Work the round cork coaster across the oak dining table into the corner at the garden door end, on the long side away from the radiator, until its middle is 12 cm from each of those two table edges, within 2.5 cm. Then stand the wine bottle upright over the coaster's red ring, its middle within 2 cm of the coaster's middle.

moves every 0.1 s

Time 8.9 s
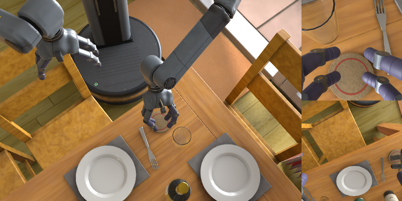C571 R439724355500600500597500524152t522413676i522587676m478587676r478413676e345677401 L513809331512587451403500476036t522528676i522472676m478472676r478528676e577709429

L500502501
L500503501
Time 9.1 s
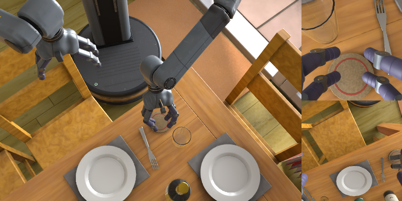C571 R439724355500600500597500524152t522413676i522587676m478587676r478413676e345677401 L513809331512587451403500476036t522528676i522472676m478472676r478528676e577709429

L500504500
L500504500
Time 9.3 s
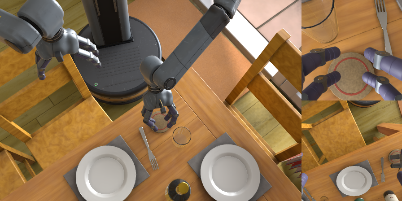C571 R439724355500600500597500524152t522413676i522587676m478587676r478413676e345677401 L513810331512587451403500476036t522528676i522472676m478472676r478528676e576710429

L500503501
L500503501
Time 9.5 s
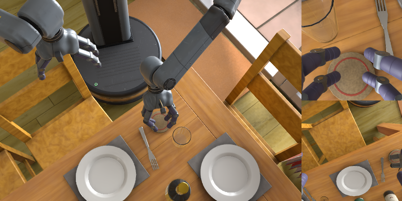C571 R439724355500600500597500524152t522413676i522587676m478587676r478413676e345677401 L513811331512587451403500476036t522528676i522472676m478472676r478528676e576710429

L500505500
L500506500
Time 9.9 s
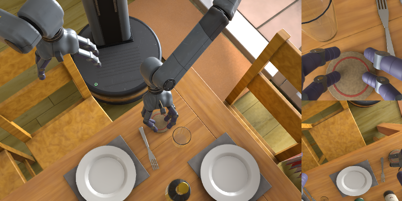C571 R439724355500600500597500524152t522413676i522587676m478587676r478413676e345677401 L513812331512587451403500476036t522528676i522472676m478472676r478528676e576711429

hold
hold
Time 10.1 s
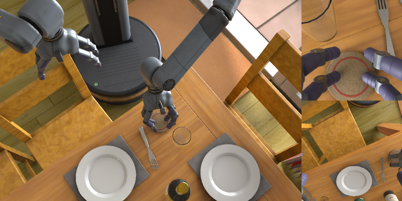C571 R439724355500600500597500524152t522413676i522587676m478587676r478413676e345677401 L513812331512587451403500476036t522528676i522472676m478472676r478528676e576711429

hold
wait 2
L501500501
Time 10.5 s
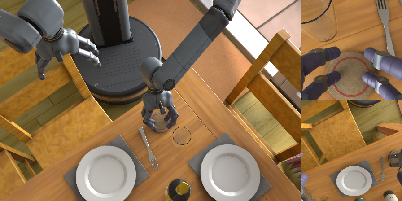C571 R439724355500600500597500524152t522413676i522587676m478587676r478413676e345677401 L513812331512587451403500476036t522528676i522472676m478472676r478528676e576711429

L504501502
L507502505
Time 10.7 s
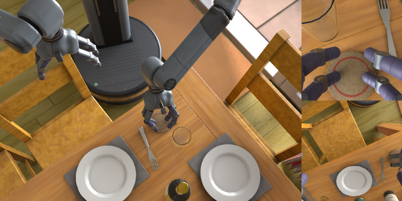C571 R439724355500600500597500524152t522413676i522587676m478587676r478413676e345677401 L514812332512587451403500476036t522528676i522472676m478473676r478528676e577711429

L512502509m500499500
L517502512
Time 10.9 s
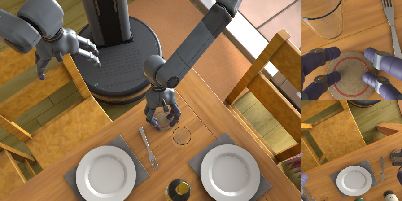C571 R439724355500600500597500524152t522413676i522587676m478587676r478413676e345677401 L517812334512587451403500476036t522528676i522472676m478473676r478528676e579711432

L524502516
L528502519m500499501
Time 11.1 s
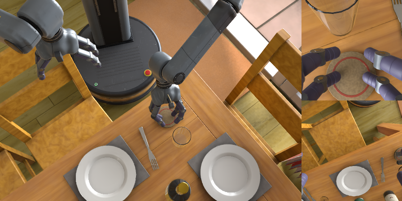C571 R439724355500600500597500524152t522413676i522587676m478587676r478413676e345677401 L522812338512586451403500476036t522528676i522472676m478473675r478528676e582711436

L529502520r500499501
L529502520
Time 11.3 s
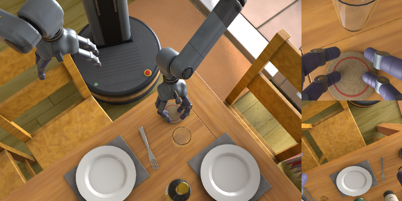C571 R439724355500600500597500524152t522413676i522587676m478587676r478413676e345677401 L529812342512586451403500476036t522528676i522472676m478473676r478528676e586711443

L529503520m500498501e516501532
L529503519e515501533
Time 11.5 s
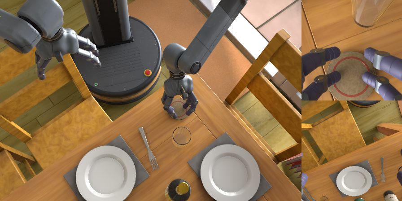C571 R439724355500600500597500524152t522413676i522587676m478587676r478413676e345677401 L535812346512586451403499476036t522528676i522472676m478473676r478528676e590712450

L526503517r500499500e511503528
L521503514e509503524
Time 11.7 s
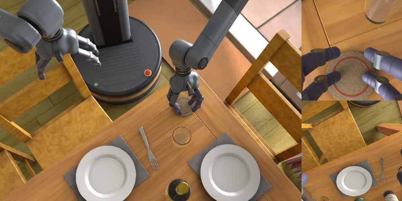C571 R439724355500600500597500524152t522413676i522587676m478587676r478413676e345677401 L540812350512586451403499476036t522528676i522472676m478473676r478528676e592712457

L515503510e506502517
L510502506
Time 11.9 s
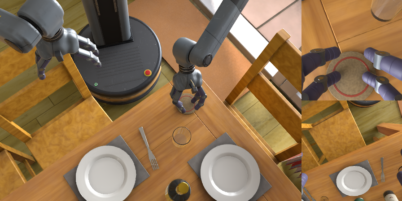C571 R439724355500600500597500524152t522413676i522587676m478587676r478413676e345677401 L543812351512586451403500476036t522528676i522472676m478473676r478528676e594713461

L505495503
L502489501m500498500
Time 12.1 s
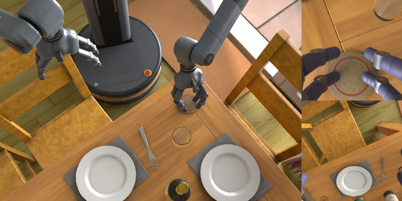C571 R439724355500600500597500524152t522413676i522587676m478587676r478413676e345677401 L543811352512587451403500476036t522528676i522472676m478472677r478527676e594713462

L500490500
Lm500501500
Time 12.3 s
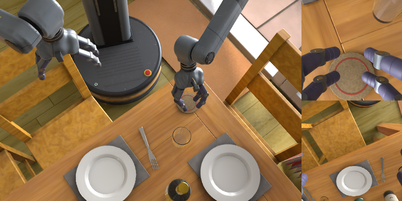C571 R439724355500600500597500524152t522413676i522587676m478587676r478413676e345677400 L543809352512587451403500476036t522528676i522472676m478471676r478527676e594713463

Lm500501500
hold
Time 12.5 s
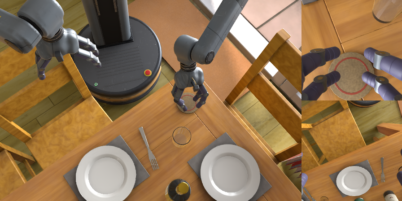C571 R439724355500600500597500524152t522413676i522587676m478587676r478413676e345677401 L543809352512587451403500476036t522528676i522472676m478472676r478527676e594713463

L500499499t500504500i500496500m500497500r500504500
L500496499t500512500i500488500m500488500r500513500
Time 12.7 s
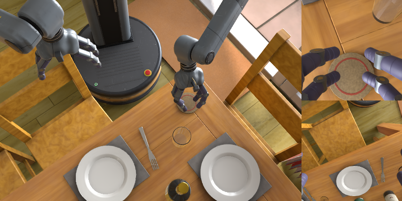C571 R439724355500600500597500524152t522413676i522587676m478587676r478413676e345677401 L543809352512587451403500476040t522530676i522471676m478470676r478529676e594712463

L499491497499500500500t500520500i500480500m500480500r500521500
L496485492497499499500t500524500i500475500m500475500r500525500
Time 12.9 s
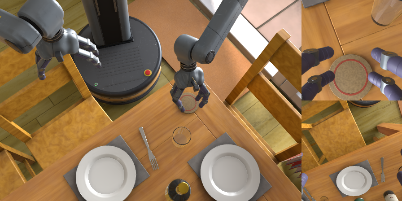C571 R439724355500600500597500524152t522413676i522587676m478587676r478413676e345677400 L543806351512586450403500476066t522543676i522458676m478458677r478542677e594712463

L494479486495497498500t500525500i500473500m500474500r500526500
L492473480494496497500
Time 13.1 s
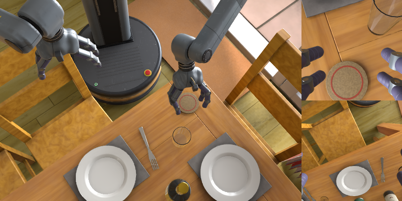C571 R439724355500600500597500524152t522413676i522587676m478587676r478413676e345677401 L542801347515584447404501473098t522559676i522442676m478442677r478558677e594711462

L490468475492496496500m500490499e492486481
L488464471491495496500m500496499r500504499e489484476
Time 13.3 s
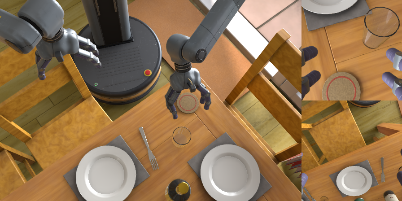C571 R439724355500600500597500524152t522413676i522587676m478587676r478413676e345677401 L540794341519579442405502470109t522564676i522436676m478437676r478563677e592708457

L487465469490495496500e487484474
L486468466489495495500
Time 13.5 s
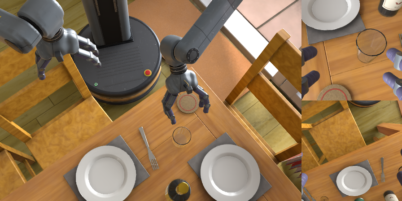C571 R439724355500600500597500524152t522413676i522587676m478587676r478413676e345677401 L537786334524574437406502466109t522564676i522436676m478436676r478564676e589705452

L486473464489494495500
L485481462490494495500
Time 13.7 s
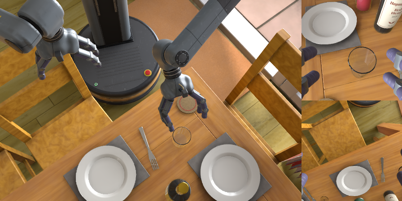C571 R439724355500600500597500524152t522413676i522587676m478587676r478413676e345677401 L534780325530568433408503461109t522564676i522436676m478436676r478564676e585702444

L484487459490495495500
L483494456489495495500
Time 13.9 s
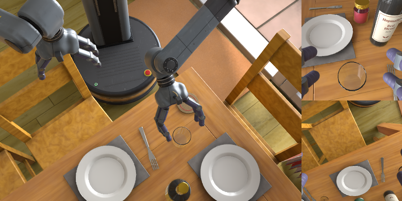C571 R439724355500600500597500524152t522413676i522587676m478587676r478413676e345677401 L530777316535562430410503458109t522564676i522436676m478436676r478564676e579701436

L482499455489494495500
L482503454489494495500e462507458
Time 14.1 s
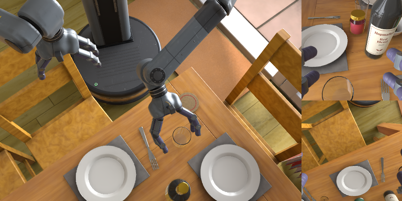C571 R439724355500600500597500524152t522413676i522587676m478587676r478413676e345677401 L527777305541555427412503453109t522564676i522436676m478436676r478564676e572702426

L482504453489495495500e459507461
L483504454490496495500
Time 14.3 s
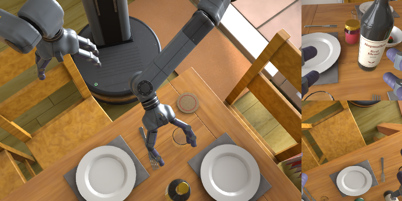C571 R439724355500600500597500524152t522413676i522587676m478587676r478413676e345677401 L523778295545548425414502449109t522564676i522436676m478436676r478564676e563704417

L484504457490496495500
L487504464491496496500
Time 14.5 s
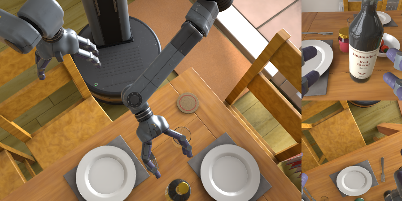C571 R439724355500600500597500524152t522413676i522587676m478587676r478413676e345677401 L519778285550541423416501446109t522564676i522436676m478436676r478564676e553707410

L489503472493497497500
L493501481495498498500
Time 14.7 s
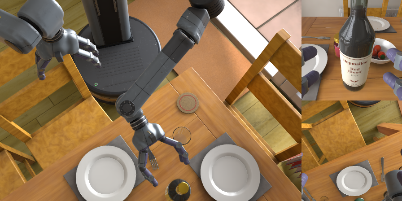C571 R439724355500600500597500524152t522413676i522587676m478587676r478413676e345677401 L517779280552536423417500444109t522564676i522436676m478436676r478564676e546710406

L496501489497499499500
hold
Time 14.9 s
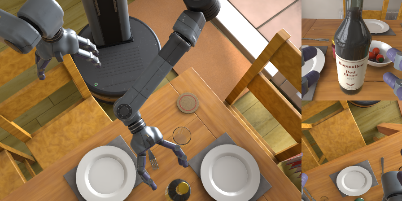C571 R439724355500600500597500524152t522413676i522587676m478587676r478413676e345677401 L516779278553535423418500443109t522564676i522436676m478436676r478564676e543712404

L500500499
L501500500
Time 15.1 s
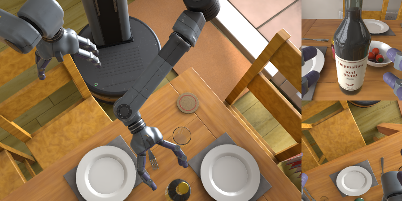C571 R439724355500600500597500524152t522413676i522587676m478587676r478413676e345677401 L517779278553535423418500443109t522564676i522436676m478436676r478564676e543712404

hold
L501501500t500493500i500504500m500504500r500496500
L502502498m500505500r500495500
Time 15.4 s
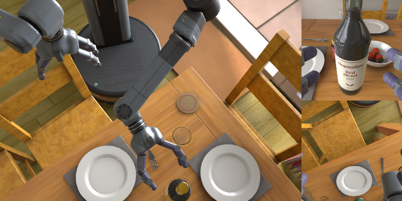C571 R439724355500600500597500524152t522413676i522587676m478587676r478413676e345677401 L517779278553535423417500444108t522563676i522436676m478436676r478564676e543712404

L504503495i500505500m500505500r500495500
L506505491t500499500i500505500m500505500r500495500
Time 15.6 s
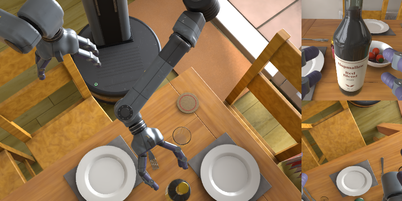C571 R439724355500600500597500524152t522413676i522587676m478587676r478413676e345677401 L517779277553535423417500444099t522558676i522439676m478440676r478560676e543713404

L509507487500500499500i500505500m500505500r500495500
L511510483i500505500m500505500r500495500
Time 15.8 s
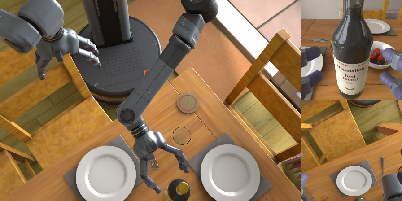C571 R439724355500600500597500524152t522413676i522587676m478587676r478413676e345677401 L519781274553534423418500443097t522558676i522442676m478442676r478558676e541714403

L513510481t500498500i500505500m500505500r500495500
L512509483t500497500i500505500m500505500r500495500
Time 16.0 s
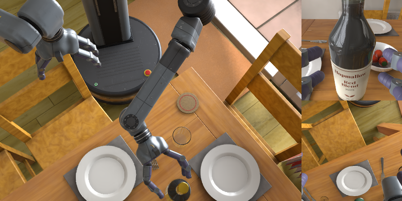C571 R439724355500600500597500524152t522413676i522587676m478587676r478413676e345677401 L522784269554534423418501443094t522558676i522445676m478445676r478555676e539717402

L510507486t500496500i500505500m500505500r500495500
L507505490t500497500i500505500m500505500r500495500
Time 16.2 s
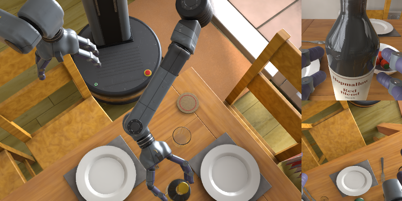C571 R439724355500600500597500524152t522413676i522587676m478587676r478413676e345677401 L524785266553534423418501443088t522555676i522448676m478448676r478552676e538719402

L505502494t500497500i500505500m500505500r500495500e494499497
L502500497t500496500i500505500m500505500r500495500e495496498
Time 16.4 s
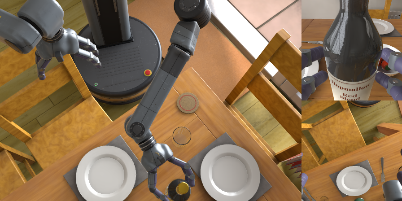C571 R439724355500600500597500524152t522413676i522587676m478587676r478413676e345677401 L526786264553534423418501443084t522553676i522451676m478451676r478549676e536719401

Lt500496500i500505500m500505500r500495500
Lt500495500i500505500m500505500r500495500
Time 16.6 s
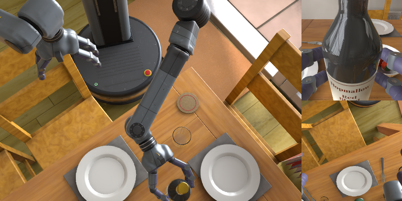C571 R439724355500600500597500524152t522413676i522587676m478587676r478413676e345678401 L526786264553534423417501444079t522551676i522453676m478453676r478547676e536719401

Lt500495500i500501500m500500501r500501500
Lt500495500i500499500m500499500r500501500
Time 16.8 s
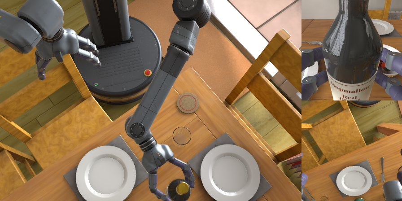C571 R439724355500600500597500524152t522413676i522587676m478587676r478413676e345677401 L526786264553534423417500443075t522548676i522454676m478453676r478547676e536719401

Lt500495500i500499500
Lt500494499i500510499m500510499r500490499
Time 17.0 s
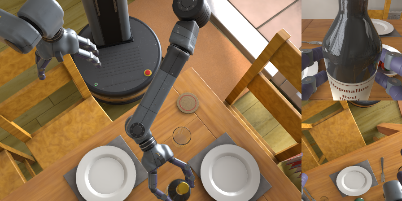C571 R439724355500600500597500524152t522413676i522587676m478587676r478413676e345677401 L526786264553534423417500444074t522546676i522453676m478452676r478548676e536719401

Lt500481496i500531493m500530494r500470494
Lt500469491i500548484m500547485r500454486
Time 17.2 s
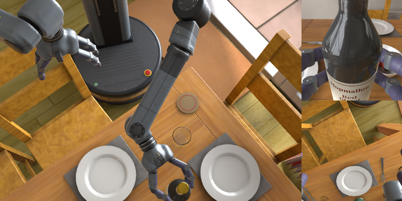C571 R439724355500600500597500524152t522413676i522587676m478587676r478413676e345677401 L526786264553534423417501444070t522545676i522455676m478455676r478546676e536719401

Lt500465489i500551481m500550482r500451483
Li500549483m500549483
Lt500466490
Li500549483
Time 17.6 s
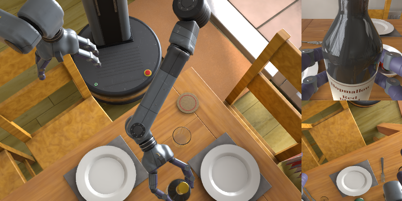C571 R439724355500600500597500524152t522413676i522587676m478587676r478413676e345677401 L526786264553534423418500443069t522544676i522456675m478456675r478545675e536719401

L500496501
L500491502
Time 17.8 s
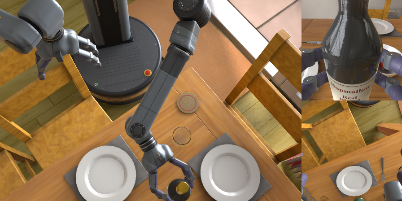C571 R439724355500600500597500524152t522413676i522587676m478587676r478413676e345677401 L526786264553535423417500444069t522544676i522456675m478456675r478545675e536718401

L502483505499499500500
L505473509
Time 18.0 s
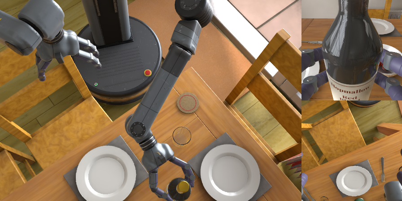C571 R439725354500600500597500524152t522413676i522587676m478587676r478413676e345678401 L526784265553535423418500443069t522544676i522456675m478456675r478545675e537717402

L509463515
L511457522499498499500
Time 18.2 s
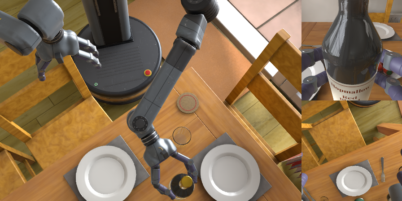C571 R439724355500600500597500524152t522413676i522587676m478587676r478413676e345677401 L529776269554534423418500443069t522544676i522456675m478456675r478545675e542713404

L513456527499497500500
L515457530499497500500
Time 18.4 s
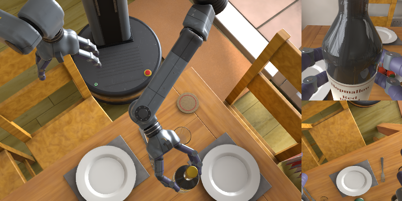C571 R439724355500600500597500524152t522413676i522587676m478587676r478413676e345677401 L532768275555534424419500441069t522544676i522456675m478456675r478545675e548707407

L517460534500497499500
L517462537500497499500
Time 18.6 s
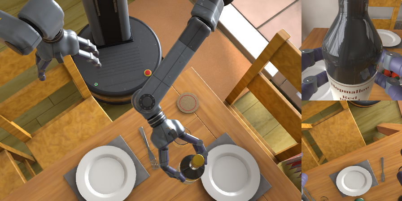C571 R439724355500600500597500524152t522413676i522587676m478587676r478413676e345677401 L535761282557534425420500440069t522544676i522456675m478455675r478545675e554701412

L516467539499496500500
L515473542499496500500
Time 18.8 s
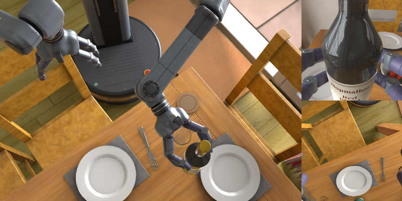C571 R439724355500600500597500524152t522413676i522587676m478587676r478413676e345677401 L539755291558534426422500438069t522544676i522456675m478456675r478545675e561697418

L512480545500496500500e522483525
L511485547500495499500
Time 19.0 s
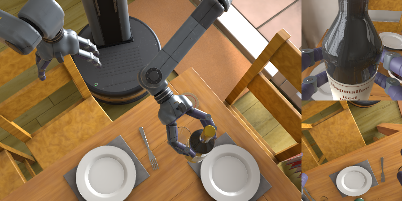C571 R439724355500600500597500524152t522413676i522587676m478587676r478413676e345677401 L542752301560535428423500436069t522544676i522456675m478456675r478545675e566694424

L509489550499495499500
L508493552499495500500
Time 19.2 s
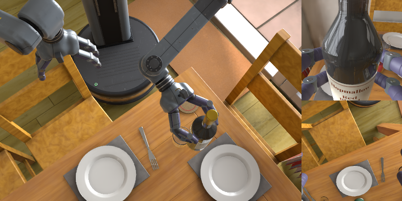C571 R439724355500600500597500524152t522413676i522587676m478587676r478413676e345677401 L544752312562534430425500433069t522544676i522456675m478455675r478545675e571692429

L508494552500495500500
L508495552500495499500
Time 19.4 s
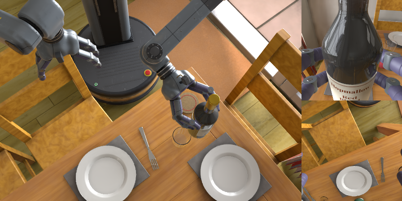C571 R439724355500600500597500524152t522413676i522587676m478587676r478413676e345677401 L546751323565534432427500431069t522544676i522456675m478455675r478545675e575691435

L505500550500496499500e513498521
L502505546500496500500e510499517
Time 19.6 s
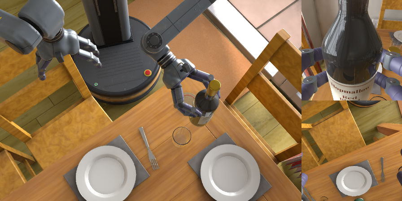C571 R439724355500600500597500524152t522413676i522587676m478587676r478413676e345677400 L547753334566534433429500429069t522544676i522456675m478455675r478545675e579691441

L499511542499496500500e506502510
L496518537499496499500
